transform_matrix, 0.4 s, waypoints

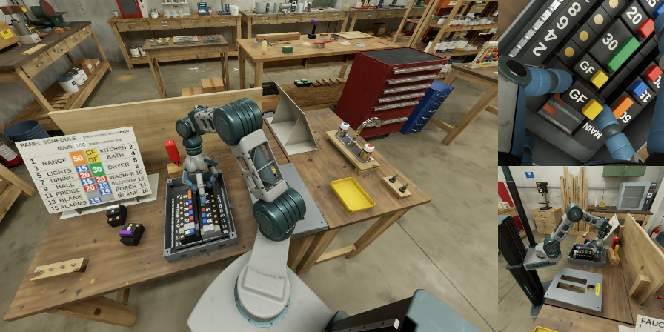R 500 -87 114, -25 15 -96, 47 88 2, 37, tips 0 -25 154, 97 0 156, 0 31 158, -97 0 156. Base. Head -43 46. Camera -1 108 750, 51 -48 -72, -68 -73 0
matrix: -0.848 0.466 -0.254 0.500 0.441 0.885 0.151 -0.087 0.296 0.016 -0.955 0.114; gripper: 0.037; thumb: 0.000 -0.025 0.154; index: 0.097 0.000 0.156; middle: 0.000 0.031 0.158; ring: -0.097 0.000 0.156
base: 0.000 0.000 0.000
head: -0.751 0.799

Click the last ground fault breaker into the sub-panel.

matrix: -0.853 0.472 -0.222 0.497 0.448 0.881 0.155 -0.088 0.269 0.033 -0.963 0.093; gripper: 0.022; thumb: 0.000 -0.013 0.149; index: 0.097 0.000 0.155; middle: 0.000 0.002 0.143; ring: -0.097 0.000 0.155
head: -0.749 0.799
